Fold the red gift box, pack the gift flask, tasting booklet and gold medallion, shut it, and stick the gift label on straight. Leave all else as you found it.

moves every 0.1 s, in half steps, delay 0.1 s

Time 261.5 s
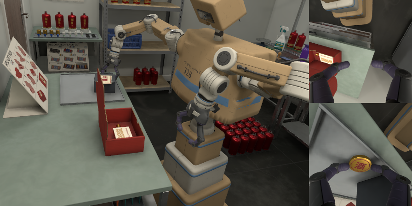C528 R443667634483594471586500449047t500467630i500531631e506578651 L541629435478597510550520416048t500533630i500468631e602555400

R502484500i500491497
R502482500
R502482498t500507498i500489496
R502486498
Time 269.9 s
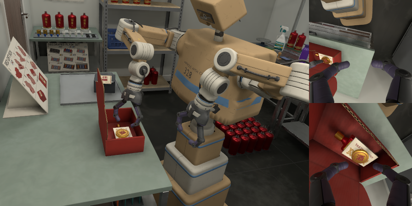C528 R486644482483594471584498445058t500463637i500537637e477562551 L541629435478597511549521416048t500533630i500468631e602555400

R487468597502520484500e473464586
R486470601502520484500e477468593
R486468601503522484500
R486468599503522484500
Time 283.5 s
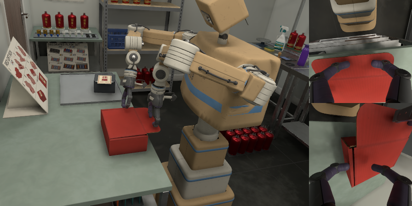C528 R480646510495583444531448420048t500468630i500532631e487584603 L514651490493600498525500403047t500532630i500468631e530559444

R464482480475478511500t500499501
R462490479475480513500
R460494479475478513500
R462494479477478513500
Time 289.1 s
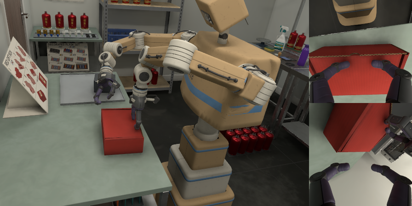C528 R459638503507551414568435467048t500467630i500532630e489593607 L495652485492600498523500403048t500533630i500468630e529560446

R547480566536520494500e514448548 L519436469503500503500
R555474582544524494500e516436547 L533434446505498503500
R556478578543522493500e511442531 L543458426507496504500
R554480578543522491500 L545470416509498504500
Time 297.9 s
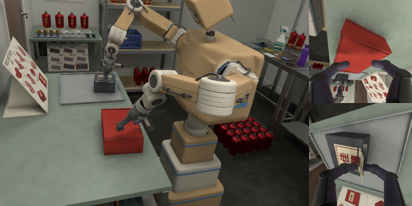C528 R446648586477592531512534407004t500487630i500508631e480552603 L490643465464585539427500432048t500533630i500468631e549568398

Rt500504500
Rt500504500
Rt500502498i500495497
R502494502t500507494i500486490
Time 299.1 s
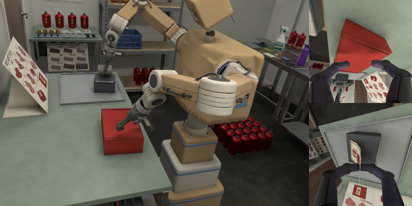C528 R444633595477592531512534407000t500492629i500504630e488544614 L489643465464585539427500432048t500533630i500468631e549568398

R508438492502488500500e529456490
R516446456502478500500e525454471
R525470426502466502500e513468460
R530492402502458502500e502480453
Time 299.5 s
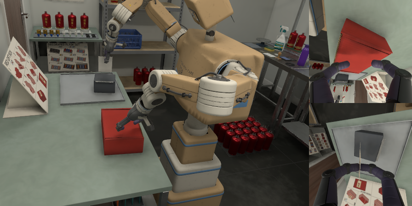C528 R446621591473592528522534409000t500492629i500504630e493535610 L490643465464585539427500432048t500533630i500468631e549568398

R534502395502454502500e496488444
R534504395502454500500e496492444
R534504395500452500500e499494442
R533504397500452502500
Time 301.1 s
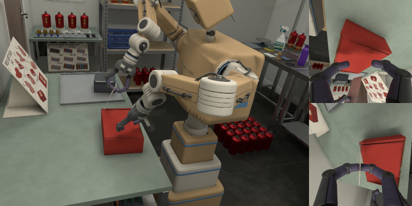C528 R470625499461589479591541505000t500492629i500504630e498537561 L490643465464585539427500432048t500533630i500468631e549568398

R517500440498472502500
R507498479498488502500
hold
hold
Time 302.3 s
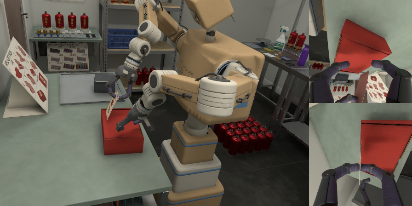C528 R473625488464589472588542520000t500492629i500504630e499539558 L490643465464585539427500432048t500533630i500468631e549568398

R501520504 L499550504
R499524504 L499548504
R501524504 L502532502
R513522505 L503512503
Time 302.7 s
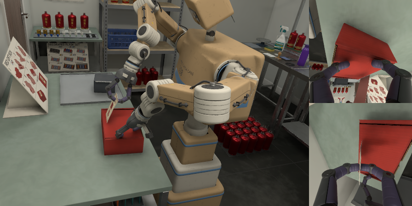C528 R473630489464589472588542520000t500492629i500504630e497542557 L489652465464585539426500432048t500532629i500468631e547574398

R525524508
R528526510500500498500
R526526510501500496500
R525526508502500492500 Lt500500502
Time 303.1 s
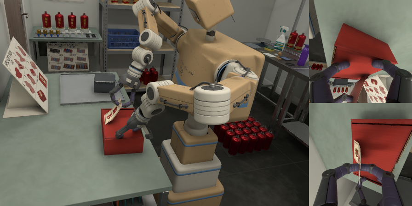C528 R478636490465590472589541520000t500492629i500504630e497544555 L489652465463584539427499432048t500533629i500468631e547574398

R523528507503500488500
R521530507503500484500
R517528506504500480500
R511526505506500475500 Lt500500502
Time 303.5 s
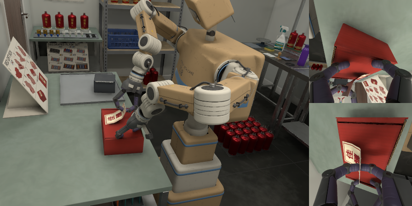C528 R482643491475593475593531521000t500492629i500504630e494548554 L489652465463584539427499432048t500533629i500468631e547574398

R507524506507500469500
R503518503507500469500
R502514502507500471500
R500506502504500480500
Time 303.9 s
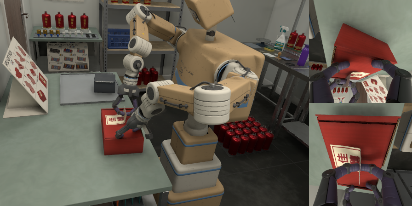C528 R484648491496598480597509522000t500492629i500504630e489554555 L489651465463585539427499432048t500532630i500468631e547574398

Lt500500502
hold
hold
R503506503500500492500t500507496i500487492
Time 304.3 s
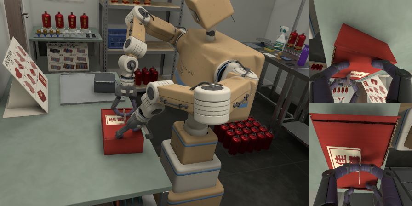C528 R483648491499598480597505522000t500492629i500504630e489555555 L489651465463584539427499432048t500532630i500468631e547574398

R503512503500500482500t500501500i500499500 Lt500500503
R505514503500500482500t500498500i500502500
R507518504503500486500t500496500i500505500
R507520506502500490500t500490500i500514502 Lt500500502i500500499
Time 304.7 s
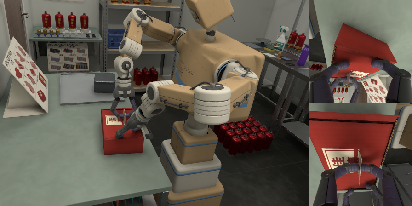C528 R484650491511598481597494522000t500488630i500504627e487559556 L489651465463584539427499432047t500532630i500468631e547574398

R505518505502500492500t500477500i500528503
R505512505501500494500t500475502i500534503
R507506504t500480502i500532499
R513504505t500481506i500529498
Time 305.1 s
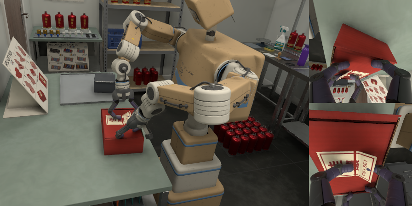C528 R484652491514597481597490522037t500473625i500527630e487561556 L489652465463585539427499432045t500530629i500468630e547574398

R515504507t500483508i500524498 Li500500501
R515504507t500490506i500512499
R517504508t500498505i500499500
R517506506t500501504i500495500
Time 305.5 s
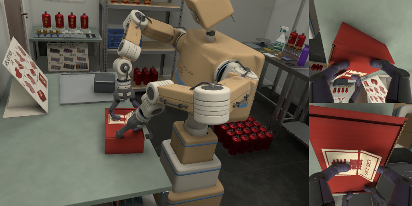C528 R485651491512597481597492522048t500468626i500532629e487560556 L489652465463585539426499432045t500530629i500468630e547574398

R519506506t500502503i500497500 L504506501500498498500
R517508506t500505502i500494500
R515508507i500497500 Lt500503503
R515508507t500499503i500504501
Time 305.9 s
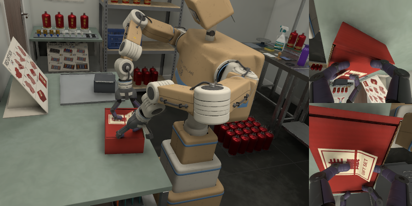C528 R487651492513597481597491522037t500471627i500524629e486560556 L489652465463584539427499432045t500530630i500468630e547574398

R513504507500500498500e503498497
R511486507498500508500i500507501 Lt500504502
R509468506497500516500
R505470503497500514500t500499501
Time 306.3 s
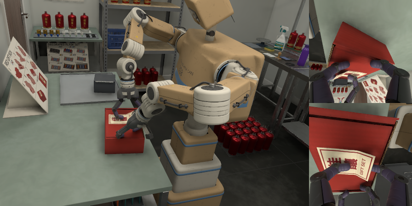C528 R489649492507598480597497522044t500468630i500529630e488556557 L489652465463584539427499432045t500530630i500468630e547574398

Rt500499500i500503500 Lt500504502i500499501
R500496500 Lt500504502
hold
hold
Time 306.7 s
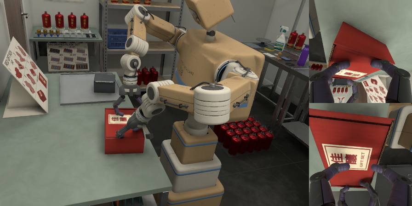C528 R488647492505598480597500522048t500468630i500532630e488554557 L489652466463584539427499432045t500531629i500469630e547574398

Li500498501
R495500493502502500500
R483502476504508501500
R480512469506510501500
R489528477503508503500
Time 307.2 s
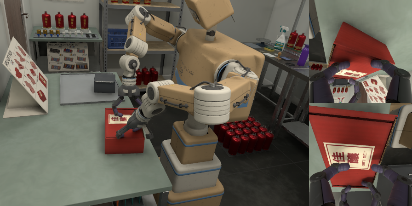C528 R486648489504598482598499519048t500468630i500532630e491557552 L489652466463585539427499432045t500531629i500469630e547574398

R496530499e494530490 Li500497501
R495516532e474518523
R491506557
R490506565
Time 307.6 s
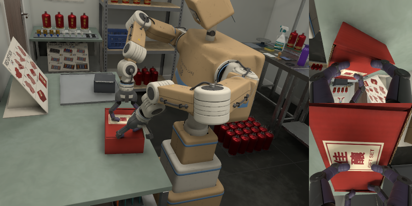C528 R484652490502598482599501516046t500469629i500532630e487559555 L489652465463584539427499432046t500531629i500468630e547574398

R485506548t500498502i500501501
R476504517t500498503i500501502
R478504487t500497503
R491506465t500496503
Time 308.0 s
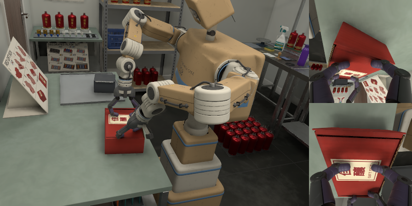C528 R480652496502598482599501516046t500470629i500533630e486559558 L489652466463584539427499432046t500531629i500468630e547574398

R505506452t500495503i500500502 Li500497502
R512506447
R500506461
R483506484t500496504
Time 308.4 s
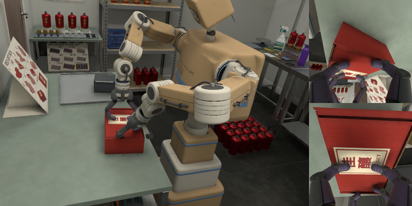C528 R480651487502599483599500516046t500468629i500531630e490562549 L489652466463585539427499432046t500531629i500468630e547574398

R473506510t500495504
R478508536
R483508556
R490510561
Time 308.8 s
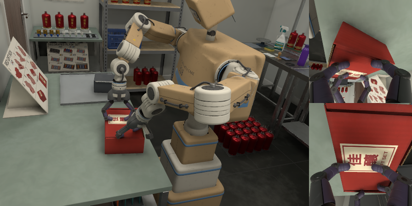C528 R476651489502598482599501517047t500468630i500532631e487561554 L489651465463584539427499432046t500531629i500468631e547574398

R495510550t500495503 Lt500503502
R498510528
hold
hold
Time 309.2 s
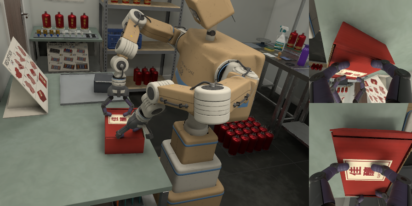C528 R475651496502598482599501517048t500467630i500531631e485560559 L489651465463584539427499432046t500531629i500468631e547574398

R511478535i500502501 L526474485t500502502i500497501e528482486
R523448561t500497503 L552444471e559466472
R535436573t500501501i500501500 L569434464i500500499e581466467
R541444585500500498500t500503498i500499499e495452579 L579444458t500500499i500502499
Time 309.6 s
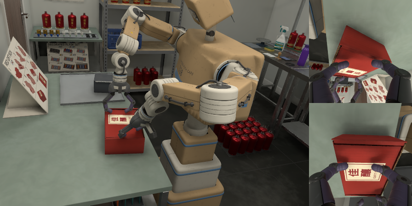C528 R478645503502598482599501516053t500463632i500533632e483553569 L495645461463585539427500432051t500533631i500466632e557569393

R542450589t500503498e500456582 L584450455
R537456584t500502498 L577456458
R523472554 L548472476
R509488523
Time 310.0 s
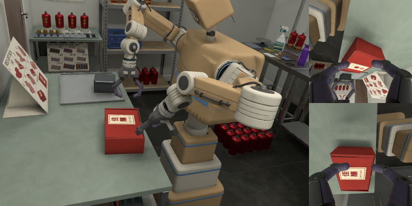C528 R486636520502598482599501516048t500467630i500532631e484546585 L511636452463584539427499431049t500533630i500467631e577569387

L502498500
hold
hold
hold
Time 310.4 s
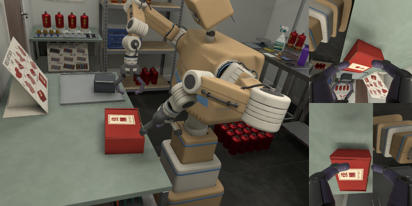C528 R486635521503598483599500516048t500467630i500532631e484545585 L512635451464585539427500432049t500533630i500467631e577569387

hold
hold
hold
hold
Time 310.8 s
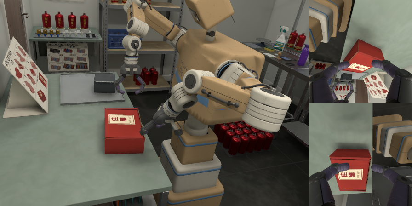C528 R486635521503598483599500516048t500467630i500532631e484545585 L512635451464585539427500432049t500533630i500467631e577569387

hold
hold
hold
hold
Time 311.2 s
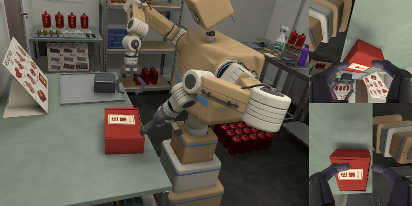C528 R486635521503598483599500516048t500467630i500532631e484545585 L512635451464585539427500432049t500533630i500467631e577569387

hold
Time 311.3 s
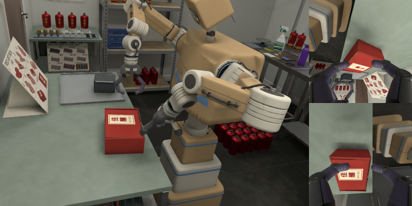C528 R486635521503598483599500516048t500467630i500532631e484545585 L512635451464585539427500432049t500533630i500467631e577569387

hold
hold
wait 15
L502496502
done
